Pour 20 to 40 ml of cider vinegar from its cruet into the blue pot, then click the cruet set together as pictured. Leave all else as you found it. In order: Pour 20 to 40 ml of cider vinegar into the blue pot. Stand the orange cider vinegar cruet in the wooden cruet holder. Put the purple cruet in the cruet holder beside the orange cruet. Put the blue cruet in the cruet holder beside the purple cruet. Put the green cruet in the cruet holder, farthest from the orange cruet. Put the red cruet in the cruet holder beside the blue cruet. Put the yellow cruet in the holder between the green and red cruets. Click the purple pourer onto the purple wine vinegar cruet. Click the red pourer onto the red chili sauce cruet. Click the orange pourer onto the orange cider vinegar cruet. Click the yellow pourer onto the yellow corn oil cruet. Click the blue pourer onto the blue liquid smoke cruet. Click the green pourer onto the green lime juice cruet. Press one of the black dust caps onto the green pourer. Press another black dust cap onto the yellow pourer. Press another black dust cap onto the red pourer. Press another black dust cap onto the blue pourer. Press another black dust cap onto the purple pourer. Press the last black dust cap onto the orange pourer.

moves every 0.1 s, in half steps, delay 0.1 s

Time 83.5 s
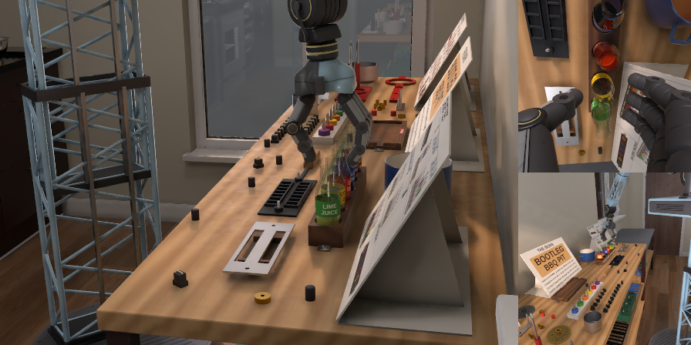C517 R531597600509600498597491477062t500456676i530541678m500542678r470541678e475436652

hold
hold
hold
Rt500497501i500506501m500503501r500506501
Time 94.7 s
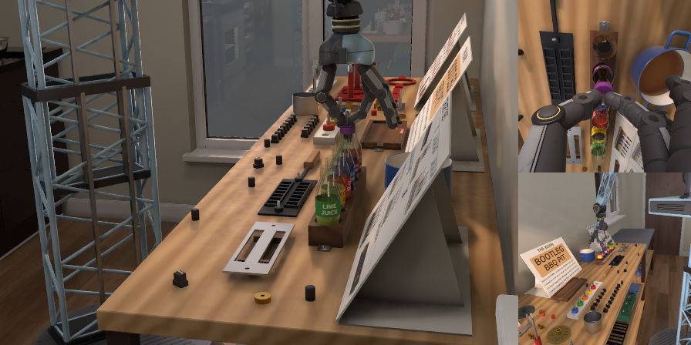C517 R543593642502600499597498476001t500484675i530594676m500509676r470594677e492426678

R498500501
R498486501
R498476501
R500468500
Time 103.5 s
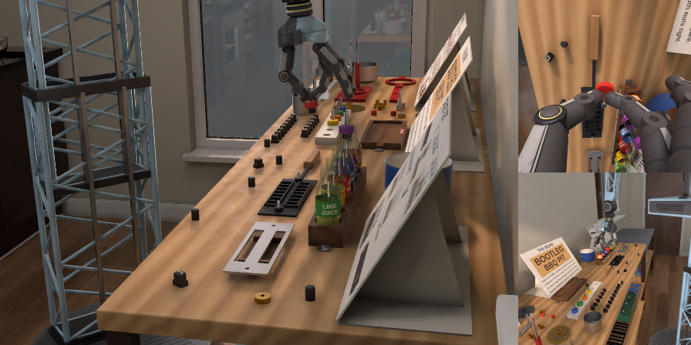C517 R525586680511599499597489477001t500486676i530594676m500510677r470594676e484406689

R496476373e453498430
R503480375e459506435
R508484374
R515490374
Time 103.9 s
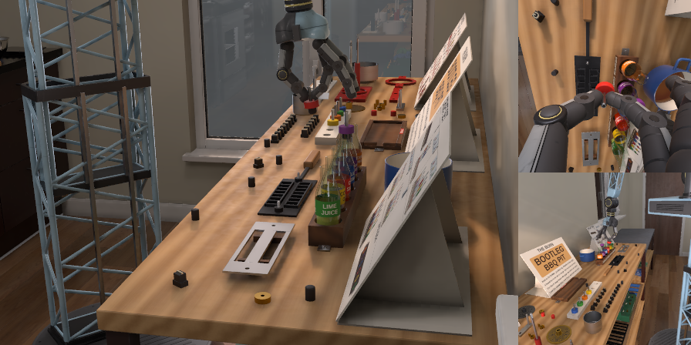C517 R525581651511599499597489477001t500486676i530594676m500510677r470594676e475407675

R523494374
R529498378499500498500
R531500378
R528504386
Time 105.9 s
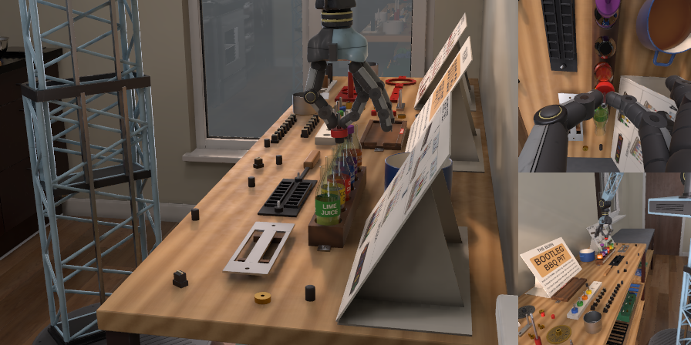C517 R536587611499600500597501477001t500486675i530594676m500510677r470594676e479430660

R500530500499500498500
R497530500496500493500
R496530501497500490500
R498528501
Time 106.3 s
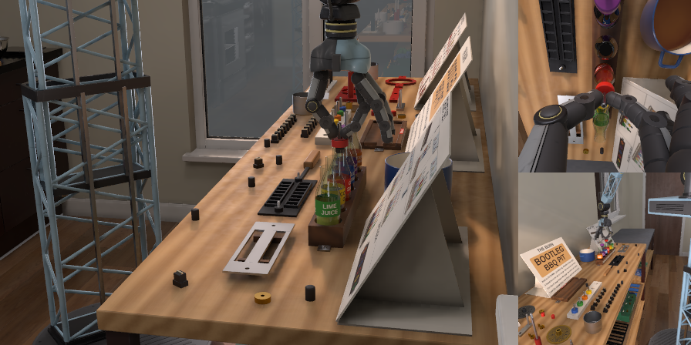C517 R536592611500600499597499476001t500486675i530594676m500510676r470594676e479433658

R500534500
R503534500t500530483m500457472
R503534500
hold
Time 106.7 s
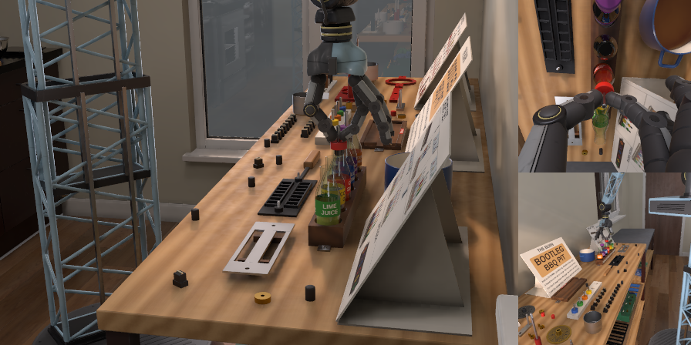C517 R535593611502600498597498476001t500485675i530594676m500510676r470594676e479433658

hold
R501516502
R501498502
R501480502
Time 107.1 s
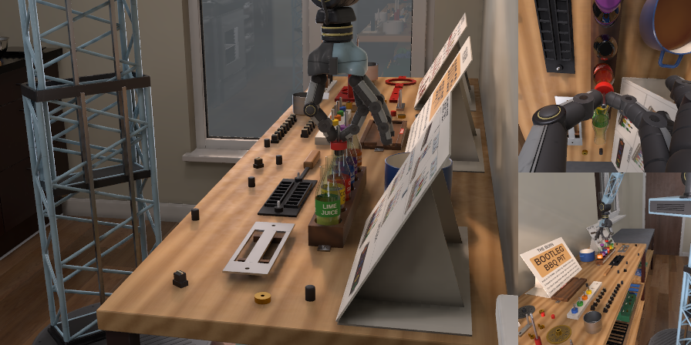C517 R535593611501600499597498476001t500485675i530594676m500510676r470594676e479433658

R500466500
R500468500
R500484500
hold
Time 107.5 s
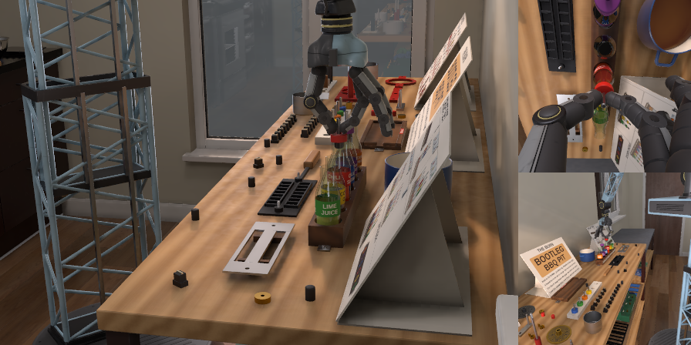C517 R535588611502600498597498477001t500485675i530594676m500510676r470594676e478429659

R500500497
R499498498t500530484m500459474
R500506500t500515494m500479490
R501518502t500499500m500499500
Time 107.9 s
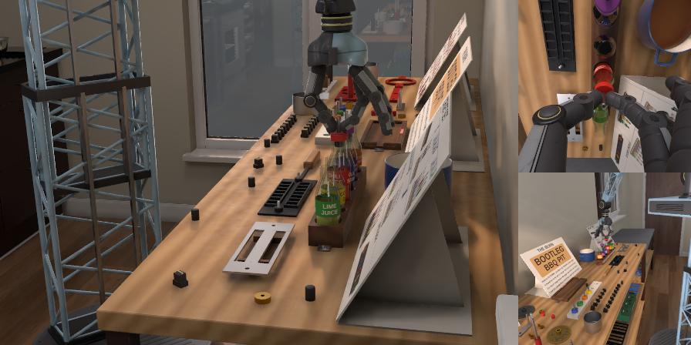C517 R535588611502600498597498477001t500485675i530594676m500510676r470594676e478429659

R501524502m500501500
R500516500
R500506500t500500499m500500499
R498504501t500499500i500504498m500501500r500504498
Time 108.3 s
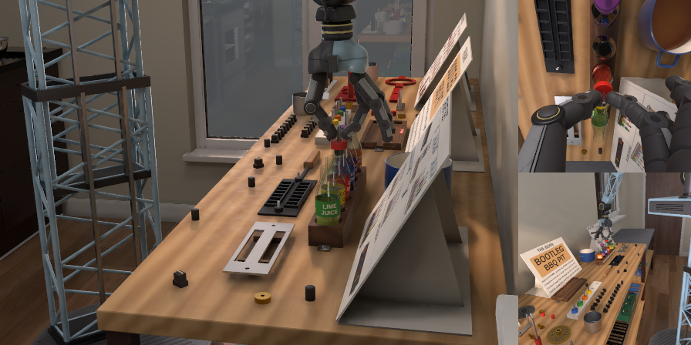C517 R536592611502600498597497476005t500483676i530594676m500512677r470594676e479432658

Rt500494500i500507497m500506500r500507497
Rt500492500i500515492m500509501r500518490
Ri500521488r500520489
Rt500497500i500519488m500504501r500519488
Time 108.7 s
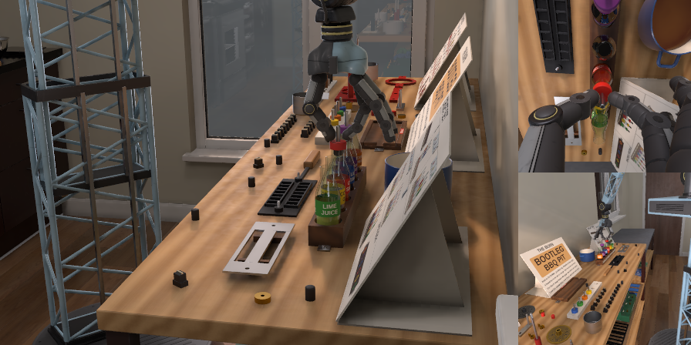C517 R536592611503600498597497476017t500478676i530604671m500518677r470606670e479432658

Ri500515490r500513491
Rt500501500i500508493r500508494
Ri500505496
Ri500503497r500503497
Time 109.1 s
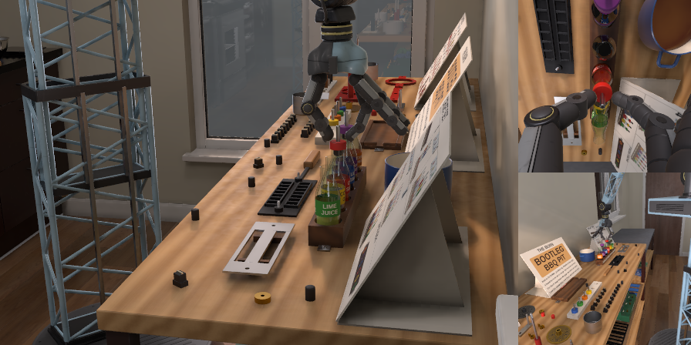C517 R536592611503600498597497476021t500476676i530621660m500521678r470622659e479432658

Rr500502498
hold
R500492500
R500474500
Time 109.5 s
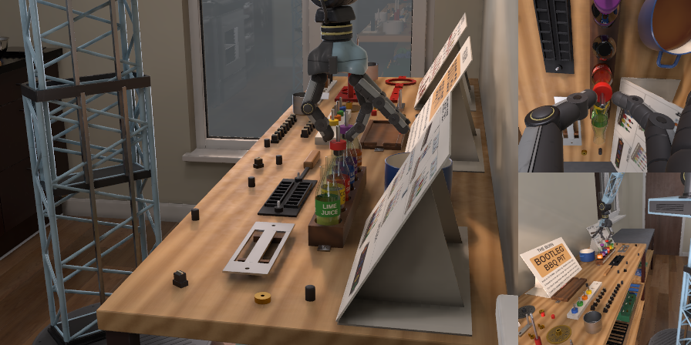C517 R536592611503600498597497476021t500477676i530622659m500521678r470624657e479432658

R498458507
R493458526
R489468556
R483480589
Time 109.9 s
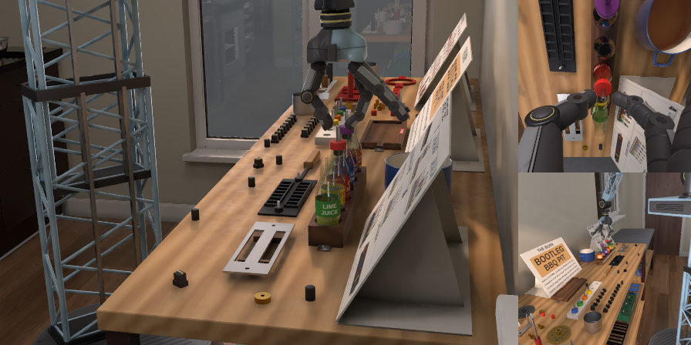C517 R535585614503600498597497476021t500477676i530622659m500521678r470624657e477424662

R479488613502500499500
R475494627
R474498628
R478502630500500500500
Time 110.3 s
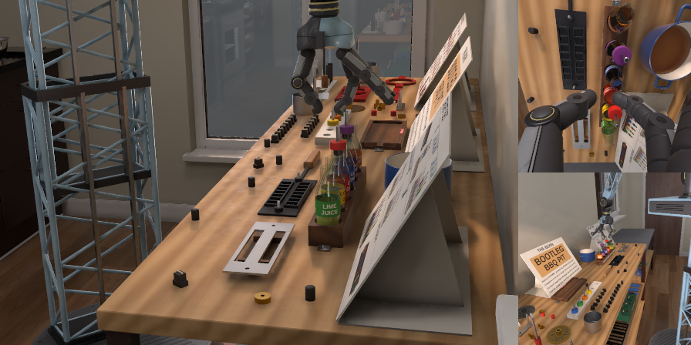C517 R530583637504600498597496477021t500477676i530622659m500521678r470624657e479413673

R482504629
R488506632500500500500
R492508631502500499500
R498512632
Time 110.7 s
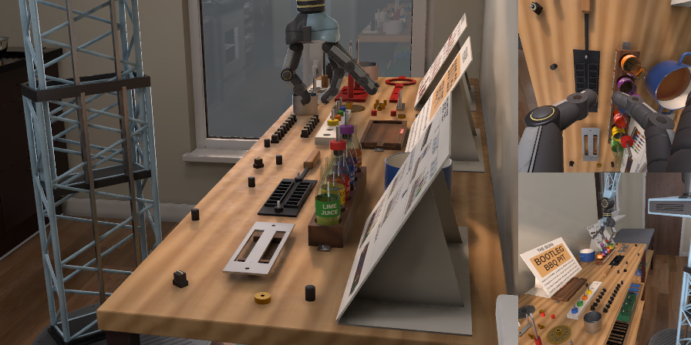C517 R527584664505600498597495476020t500477676i530622659m500521678r470624657e485407688

R503514630
R509516630500500500500
R513518629
R519520630500500497500
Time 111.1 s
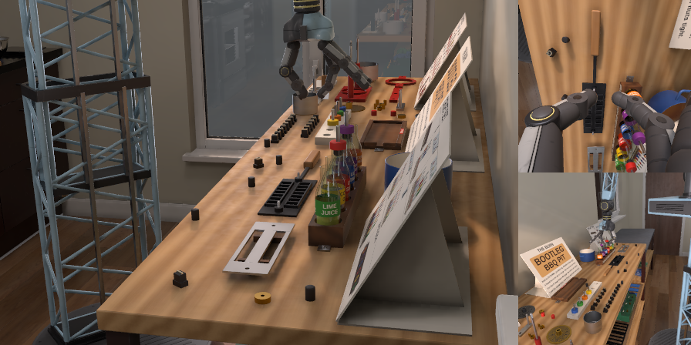C517 R528587690505600498597494476020t500477676i530622659m500521678r470624657e493407706

R522520627
R522522627
R525524627502498499500
R528526628
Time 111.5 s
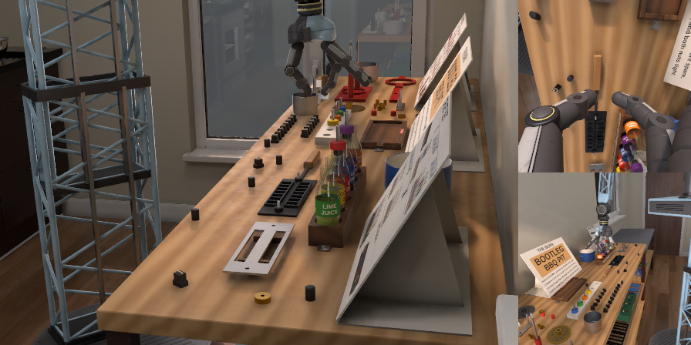C517 R532591716506600498597493476020t500477676i530622659m500521678r470624657e501410726

R529524626500500497500
R527524626
R527524626
R528524625500500497500
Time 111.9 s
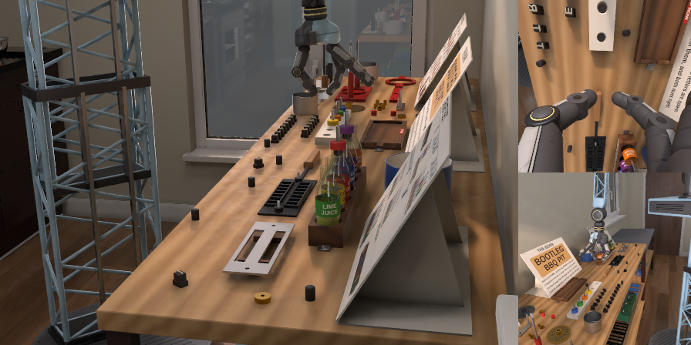C517 R538596742507600498597492476020t500477676i530622659m500521678r470624657e505416749

R528524625
R527524626
R527524626
R529524626500500497500
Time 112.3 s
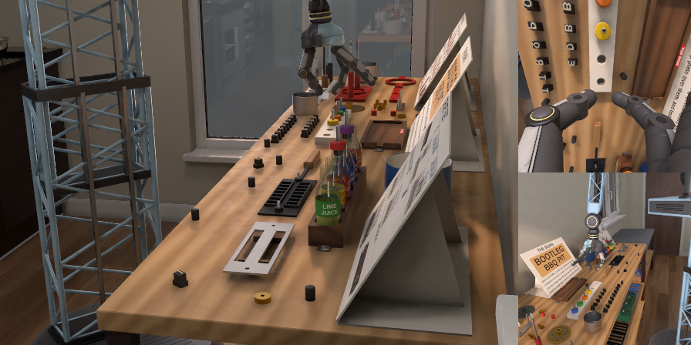C517 R543601767508600498597492476020t500477676i530622659m500521678r470624657e504422771

R527526623
R524524617
R519524598
R514526567
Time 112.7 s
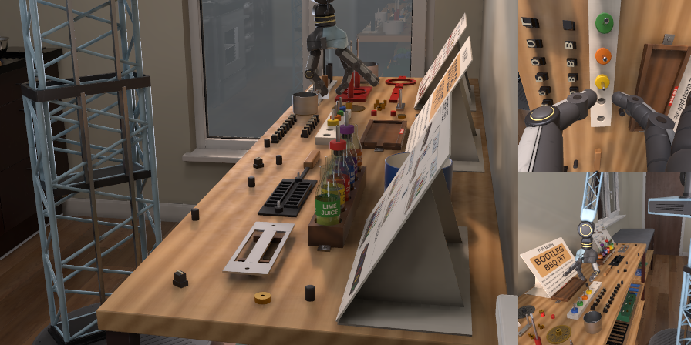C517 R549607792509600498597491476020t500477676i530622659m500521678r470624657e501430791

R507524533
R503514510
hold
hold
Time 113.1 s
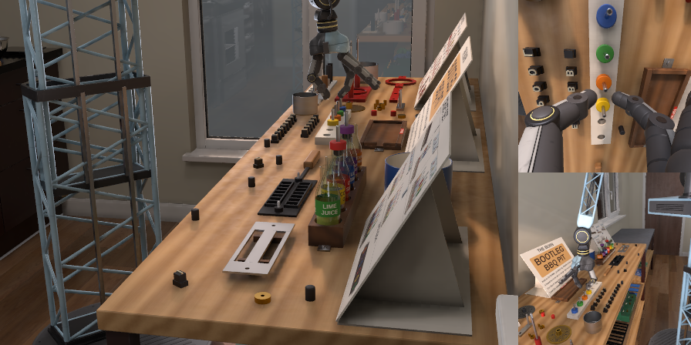C517 R550611799509600498597491476020t500477676i530622659m500521678r470624657e501434794

hold
R503516495
R506532492t500501500i500503497m500498500
R506544492t500505500m500495500
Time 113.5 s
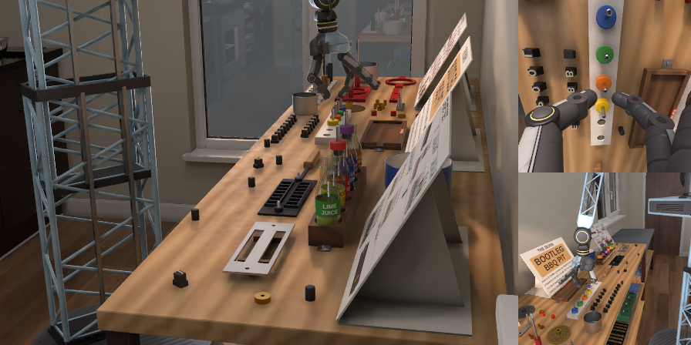C517 R551613798509600498597490476020t500477676i530622659m500521678r470624657e502437794

R505544496
R502540499i500503497m500495500
R497532500t500505500m500495500
R498518501m500495500
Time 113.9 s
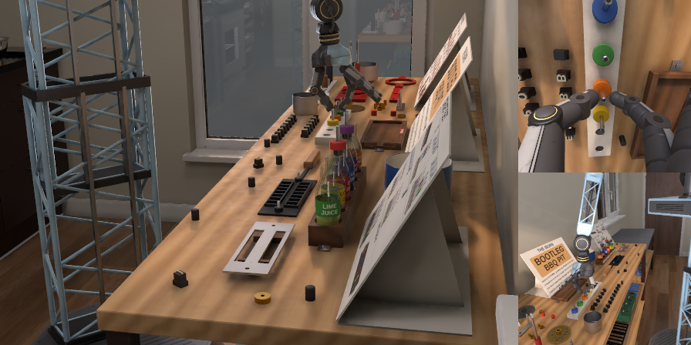C517 R552621797509600498597491476011t500481676i530621660m500515678r470624657e505444794

Rt500505500m500495500
Rt500505500m500495500
Rt500505498i500503497m500490496r500499501
R499498498t500517492i500500499m500473485r500494505
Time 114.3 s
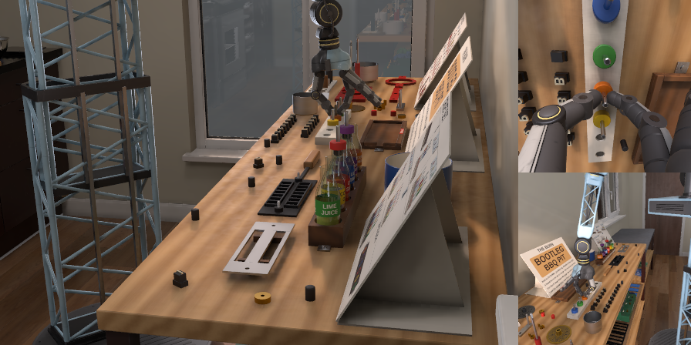C517 R551623798509600498597490476004t500485676i530621660m500512679r470624657e505445794

R499484498t500527485i500496503m500458472r500493506
R500466497t500530482i500494505m500456469r500492506
R501442494t500532482i500495504m500457471r500492506
R499428486t500531482i500496503r500492506
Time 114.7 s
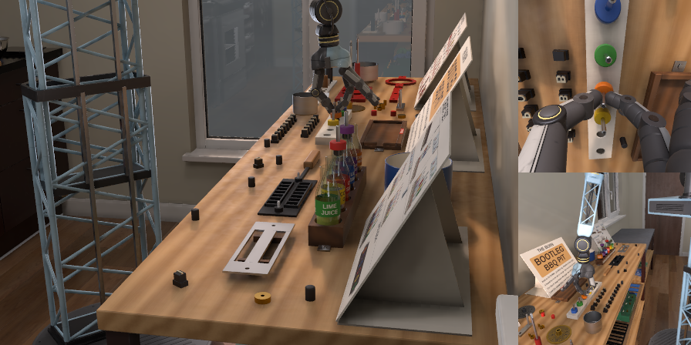C517 R551618797510600498597490476001t500485676i530613667m500509677r470617663e504439793

R498414460i500496502r500492505
R497412430i500497502r500492505
R497424399500500500500i500498501r500492505
R495440382i500495503r500492505
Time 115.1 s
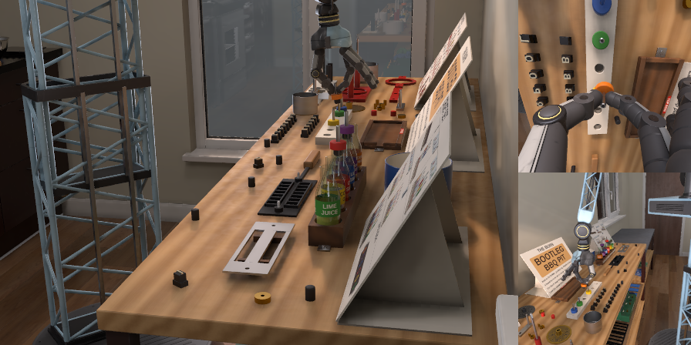C517 R551601788510599498597490476001t500485676i530609670m500510677r470607670e501423782

R493458373i500495503r500492505
R494468370i500495503r500493504
R494476367
R496480366
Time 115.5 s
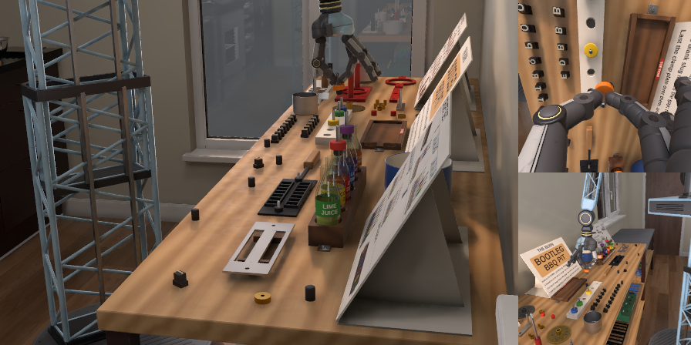C517 R550593762510599498597490476001t500485676i530604673m500510677r470598675e502415761

R494484367
R494484367
R496484366
R493484366
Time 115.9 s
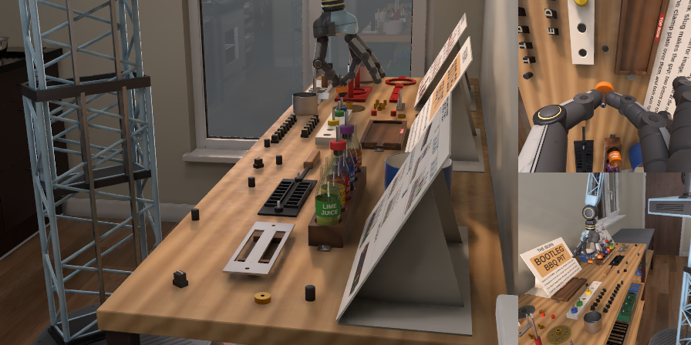C517 R549590735510599498597490477001t500485676i530603673m500510677r470597676e502412738

R493486366
R493484366
R494484367
R496484366e473496408
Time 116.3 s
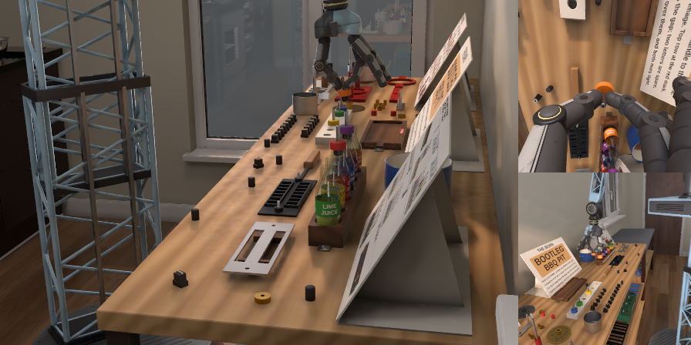C517 R548587708510600498597490477001t500485676i530603673m500510677r470597676e498410716

R496484366
R493484366t500531482i500498501m500458473r500499500
R494484365499500498500
R492488369
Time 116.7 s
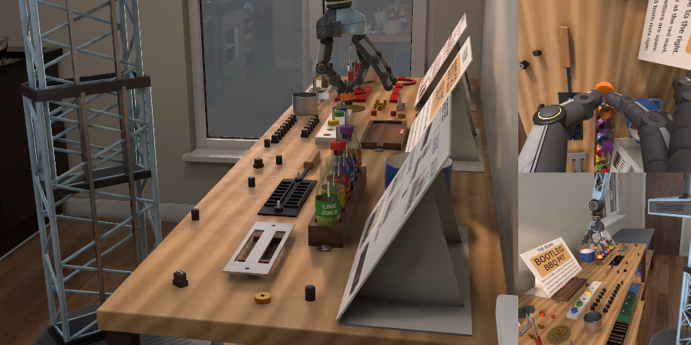C517 R547583681510600498597490476001t500485676i530602674m500510677r470596676e492410698

R495490384i500499500r500498500
R496496404
R498510442i500498501
R498522473i500497501
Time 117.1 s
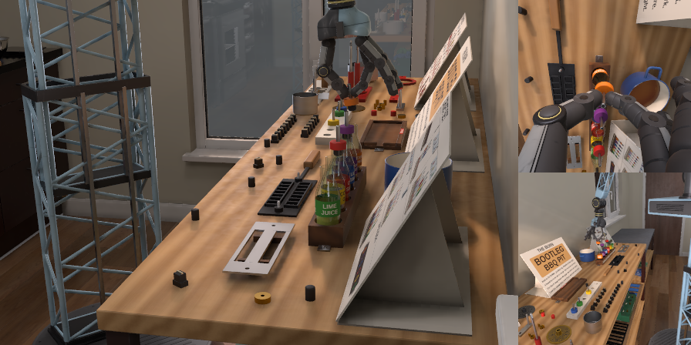C517 R546582659510599498597490477001t500485676i530600674m500510677r470594676e488413685

R499520496
hold
Rt500532481i500497501
R500498500
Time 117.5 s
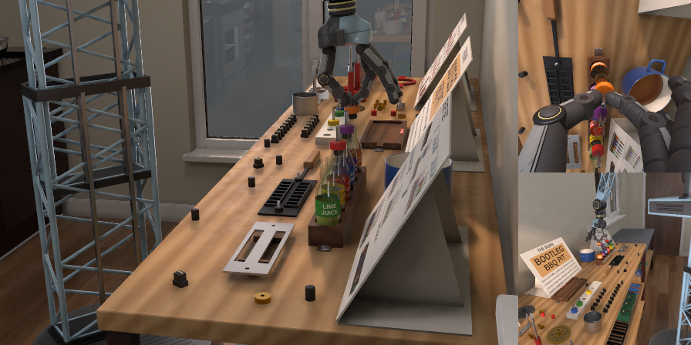C517 R546585657510599498597490477001t500485676i530597675m500510677r470594676e488415684

hold
R503502500501500504500
R503504500502500509500
R504506502501500514500
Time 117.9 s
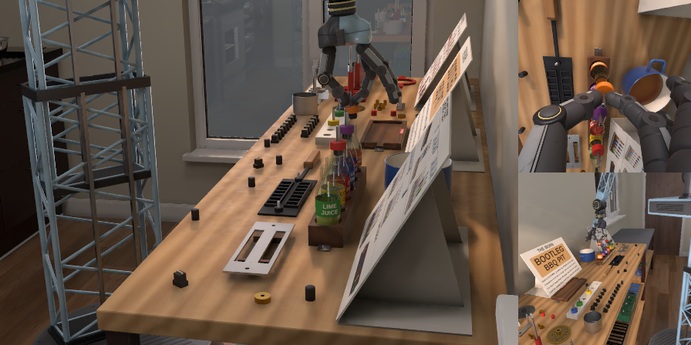C517 R547586657507600499597493477001t500486675i530595676m500510677r470594676e490416685

R504506499501500514500
R504512499502500512500
R502518499500500510500
R500526500501500504500
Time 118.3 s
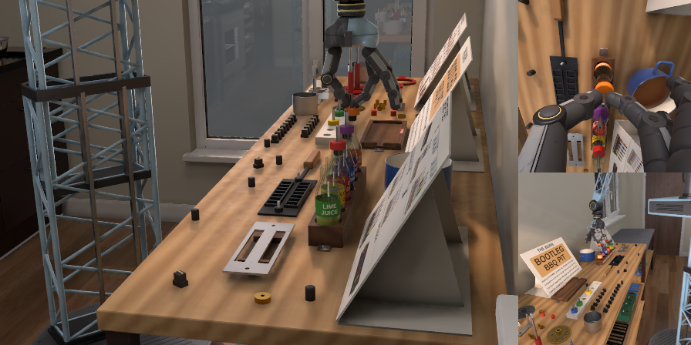C517 R547587657500600500597500477001t500486675i530595676m500510677r470594676e494421687

R501528502499500498500
R497530500498500494500
R497526500498500491500
R500526500t500531482m500457471
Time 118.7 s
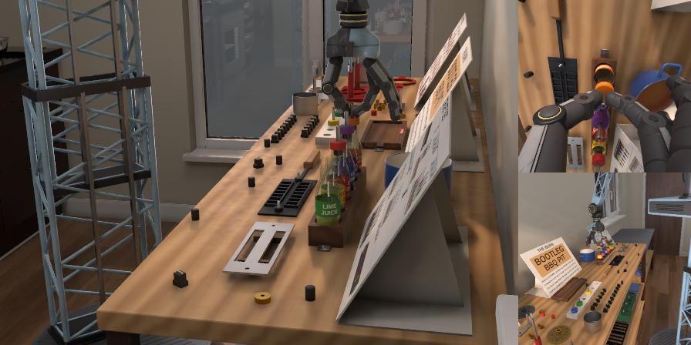C517 R547593657500600499597500477001t500485675i530595676m500510677r470594676e495423686

R502536499499500496500
R502536499
hold
hold
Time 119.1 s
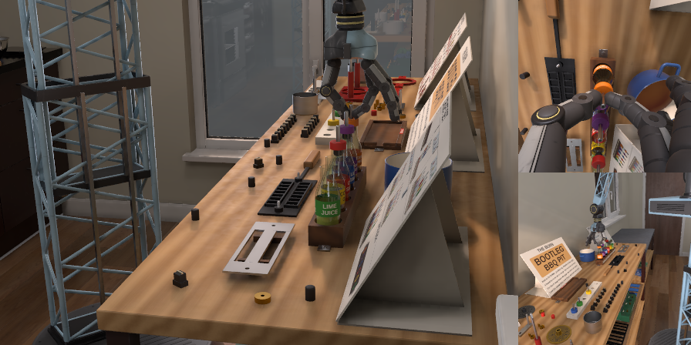C517 R547593657502600499597498477001t500484675i530595676m500509676r470594676e495424686

R500524500
R500512500
R500500500
R500486500
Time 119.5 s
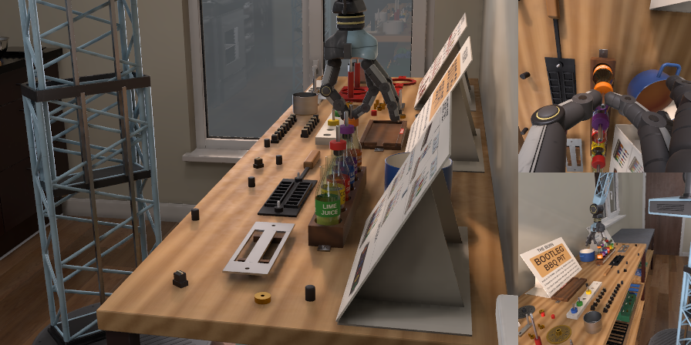C517 R547593657502600499597498477001t500484675i530595676m500509676r470594676e495423686

R500474500
R500468500
R500478500
hold
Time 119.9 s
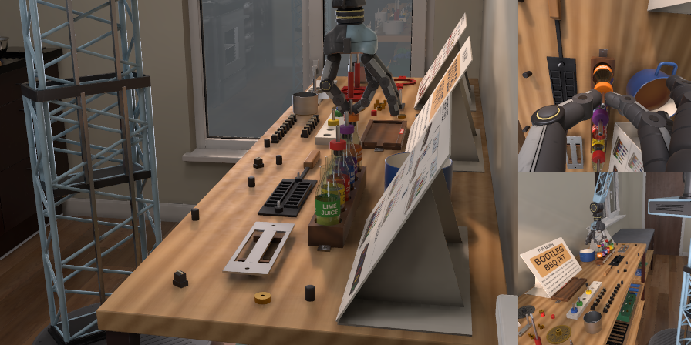C517 R547589657502600499597498477001t500484675i530595676m500509676r470594676e493420687

hold
hold
hold
R500510500t500520491m500472485
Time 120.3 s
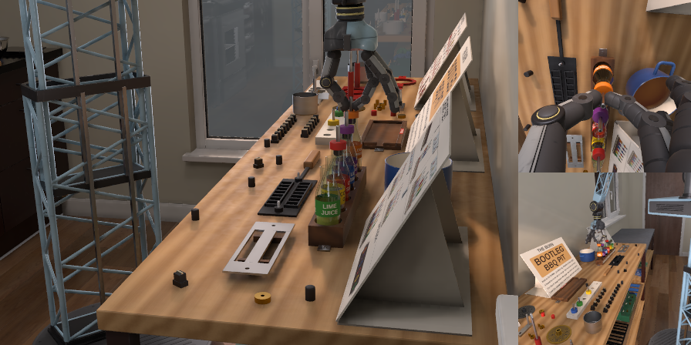C517 R547588657502600499597498477001t500484675i530595676m500509676r470594676e493420687

R500522500t500503499m500495498
R500524500t500499500m500500501
R502514499m500501500
Rt500499499m500500499
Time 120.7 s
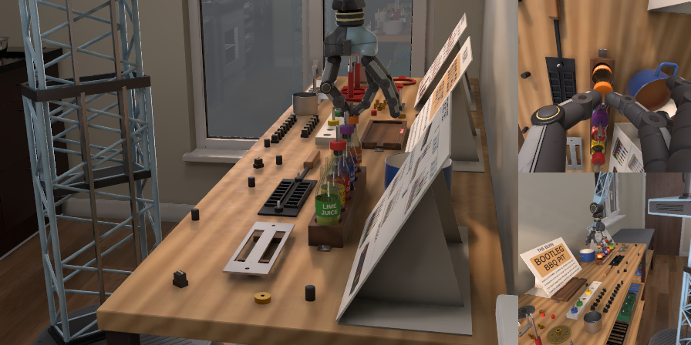C517 R547592657503600499597497477005t500482676i530595676m500511678r470594676e494422686

R497500500m500500499
Rt500496500i500504498m500504499r500504498
Rt500493500i500515492m500509500r500516492
Rt500493501i500517491m500509501r500520489
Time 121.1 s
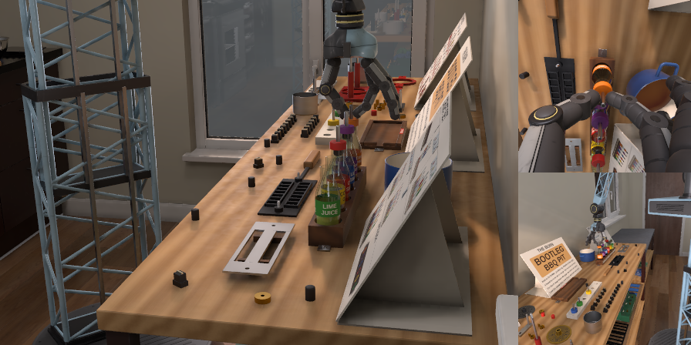C517 R547592657503600499597497477009t500480675i530597675m500513676r470596675e494422686

Rt500497500i500516490r500517490
Ri500515489r500516489
Rt500501500i500513490
Rr500508494
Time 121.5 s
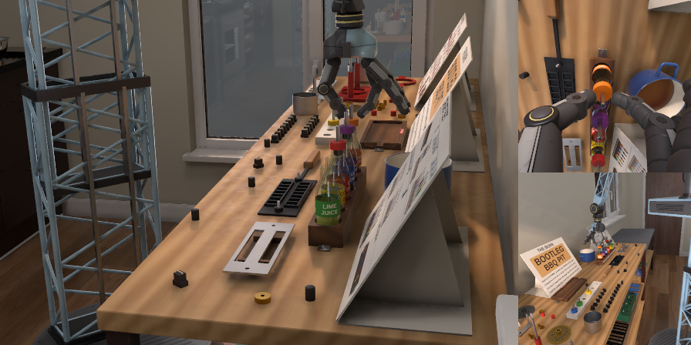C517 R547592657503600499597497477021t500476676i530617663m500520677r470619662e494422686

Ri500505496r500503497
hold
Rr500502498
R500488500r500504496
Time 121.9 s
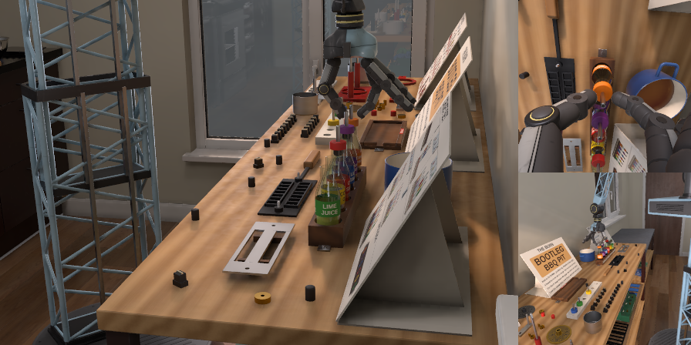C517 R547592657503600499597497477020t500477676i530624657m500520678r470621660e494422686

R500470500
R499460514
R498468535
R501486567500498500500
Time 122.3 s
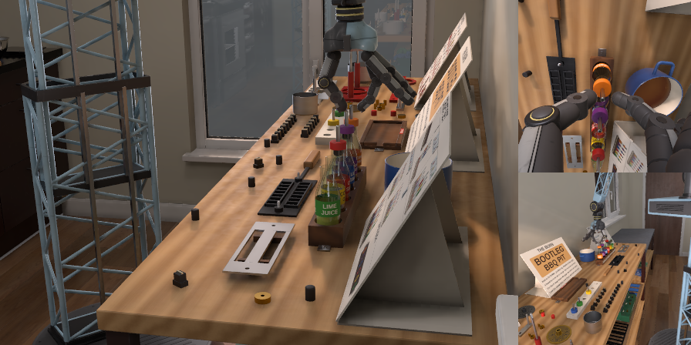C517 R547587659503600499597497477020t500477676i530624657m500520678r470622660e492417689

R504504598500496500500
R503514622500496500500r500505496
R500520632500496497500
R500522632500496497500r500503497
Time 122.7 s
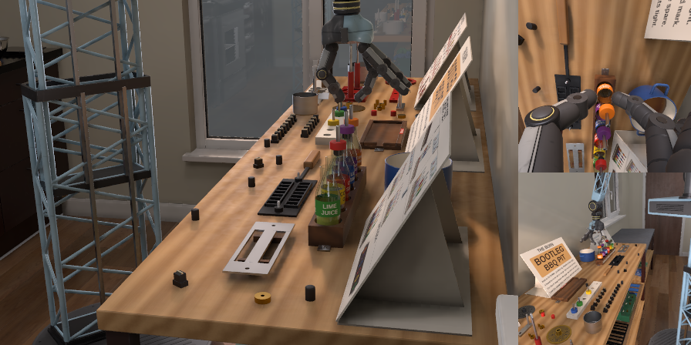C517 R548587679504600498598496479020t500477676i530624657m500520678r470624658e497415702

R501524629500494497500
R502526631500494497500
R500526632500494497500
R500526632500494497500
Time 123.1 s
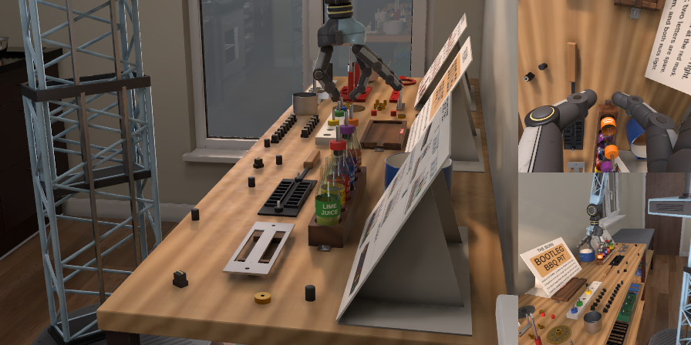C517 R548592706506600499598494482020t500477676i530624657m500520678r470625656e503416719

R500524632502492499500
R502524631502492499500
R502524631500494497500
R500526632500494497500
